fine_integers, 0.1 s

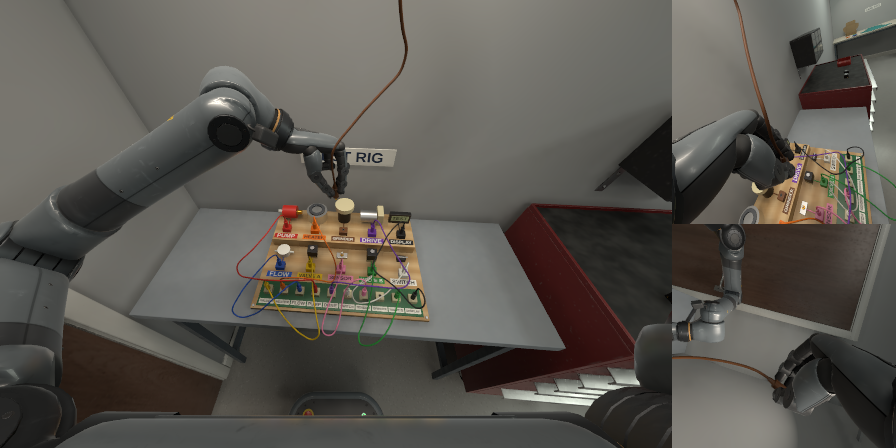R 466 -43 802, 74 50 -45, -54 84 4, 7, tips 16 34 123, 25 58 124, 6 57 125, -14 43 56. L 477 2 355, -17 -27 -95, -58 81 -12, 4, tips 16 -35 123, 24 -54 125, 6 -57 124, -13 -40 59. Base. Head 0 49. Camera 129 0 642, 66 0 -75, 0 -100 0
46638,-4258,80248,-5530,19864,3992,699,1637,3419,12314,2451,5818,12434,560,5718,12453,-1360,4321,5598,47716,249,35467,8573,-27522,3018,373,1641,-3533,12342,2410,-5411,12516,560,-5699,12445,-1326,-4016,5878,0,0,0,0,8485

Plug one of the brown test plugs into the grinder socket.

45722,-6843,77025,-4967,21443,3616,0,1819,4692,11898,2355,5066,12160,560,5154,12177,-1341,4331,5600,48938,2605,38612,8239,-28052,3576,0,1842,-4934,11942,2317,-4652,12266,560,-5194,12248,-1323,-4106,5724,2,-1,1,-4,8483
